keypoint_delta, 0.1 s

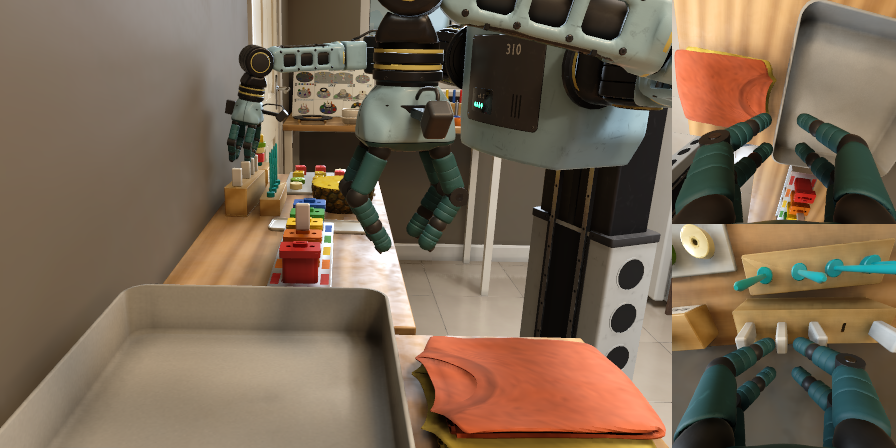R -218 258 1378, -18 98 2, -9 0 -100, 18, tips 18 -17 131, 19 17 131, -19 16 131, -19 -17 131. L 62 166 526, 0 100 0, -98 0 -18, 25, tips 19 21 131, 19 -21 131, -19 -20 131, -19 21 131. Base. Camera 367, 0 29 96, 100 -1 0

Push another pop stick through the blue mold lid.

R500501501500500494502500507t500506499i500496500m500496500r500505500 L500500500496500499505500501t500499500i500500500m500500500r500499499 B500500500
